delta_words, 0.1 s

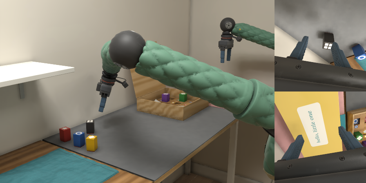R 534 300 1910, 0 100 0, -60 0 -80, 84. L -175 449 1447, -26 97 0, -1 0 -100, 56. Base. Camera 564, 0 25 97, 100 1 0

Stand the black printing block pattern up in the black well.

R right 0 L left 20 down 9 near 19 ccw 2 B500500500
